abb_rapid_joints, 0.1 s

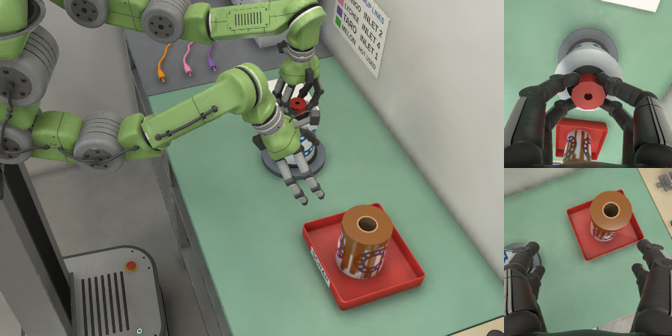R joints 14 -21 87 57 144 110 -125, 586 -326 239, 52 -13 -84, -25 -97 0, 126, tips 19 -71 146, 18 72 146, -18 72 146, -18 -72 146. L joints -25 58 12 34 132 131 -9, 642 -66 179, 0 0 -100, 97 24 0, 19, tips 19 17 145, 18 -18 145, -18 -18 145, -18 20 146. Torso joints 799. Base. Camera 271 -1090 1128, 17 66 -73, 97 -24 0
T_ROB_R: MoveAbsJ [14.3,-20.9,87.5,56.9,144.2,110.5,-125.4], vmax, fine, tool0;
T_ROB_R: g_MoveTo 126.1;
T_ROB_R: Set_thumb [18.8,-71.2,146.4];
T_ROB_R: Set_index [18.4,71.8,146.4];
T_ROB_R: Set_middle [-18.4,71.6,146.3];
T_ROB_R: Set_ring [-18.4,-72.0,146.3];
T_ROB_L: MoveAbsJ [-25.2,58.1,12.2,33.8,132.5,130.8,-8.7], vmax, fine, tool0;
T_ROB_L: g_MoveTo 19.3;
T_ROB_L: Set_thumb [19.2,17.2,144.6];
T_ROB_L: Set_index [18.4,-18.1,145.2];
T_ROB_L: Set_middle [-18.4,-18.2,145.1];
T_ROB_L: Set_ring [-18.4,20.2,145.6];
Set_torso [798.8];
Set_base [0.0,0.0,0.0];

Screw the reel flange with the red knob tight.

T_ROB_R: MoveAbsJ [14.3,-20.9,87.4,56.9,144.3,110.4,-125.4], vmax, fine, tool0;
T_ROB_R: Set_index [18.4,71.8,146.5];
T_ROB_R: Set_middle [-18.4,72.0,146.1];
T_ROB_R: Set_ring [-18.4,-72.4,146.3];
T_ROB_L: MoveAbsJ [-25.3,58.0,15.1,29.6,133.8,128.7,-35.8], vmax, fine, tool0;
T_ROB_L: g_MoveTo 4.6;
T_ROB_L: Set_thumb [18.3,-0.8,136.6];
T_ROB_L: Set_index [18.4,12.4,129.7];
T_ROB_L: Set_middle [-18.4,10.9,130.1];
T_ROB_L: Set_ring [-18.4,-13.5,128.6];
